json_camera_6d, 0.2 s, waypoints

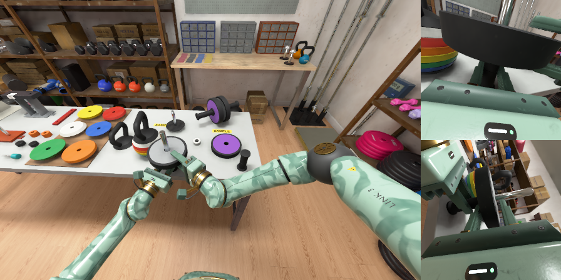R -129 67 545, -75 -46 47, -1 -71 -70, 39. L -164 88 613, 39 -65 65, 92 29 -27, 29. Base. Head 4 45. Camera 547, 0 -71 -71
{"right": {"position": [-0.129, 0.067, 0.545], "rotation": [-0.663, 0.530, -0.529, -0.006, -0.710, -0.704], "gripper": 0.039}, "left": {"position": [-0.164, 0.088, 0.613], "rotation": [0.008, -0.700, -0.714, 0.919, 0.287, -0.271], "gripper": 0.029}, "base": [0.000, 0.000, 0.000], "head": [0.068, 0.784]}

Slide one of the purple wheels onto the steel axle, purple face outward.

{"right": {"position": [-0.125, 0.070, 0.544], "rotation": [-0.663, 0.524, -0.535, 0.007, -0.710, -0.705], "gripper": 0.039}, "left": {"position": [-0.164, 0.091, 0.615], "rotation": [0.014, -0.707, -0.707, 0.918, 0.289, -0.271], "gripper": 0.001}, "base": [0.000, -0.001, 0.000], "head": [0.067, 0.783]}
